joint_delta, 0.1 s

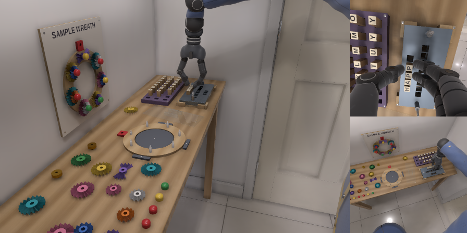R joints 121 48 -131 89 -73 18 -72, 828 -485 62, 3 -2 -100, -94 -33 -3, 17, tips 0 -20 177, 15 19 178, -15 19 178. Torso joints 510. Base. Camera 218 540 478, 51 -74 -45, -83 -56 0

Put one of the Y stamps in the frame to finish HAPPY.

R506495502488490509491501t500500500i500500500m500500500 B500500500
